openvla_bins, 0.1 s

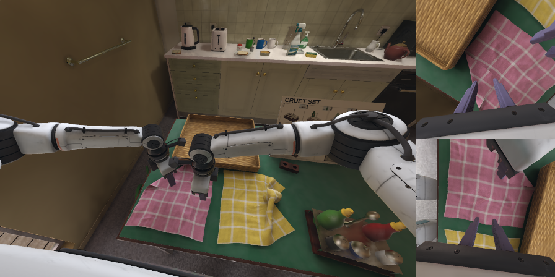R -15 205 537, 0 70 72, 16 -71 69, 38. L -167 174 603, 0 70 72, 59 58 -56, 46. Base. Head 9 46. Camera 594, 0 -70 -72

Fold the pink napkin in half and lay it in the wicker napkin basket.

128 128 128 128 128 128 75 128 131 131 128 128 128 91 128 128 128 128 128
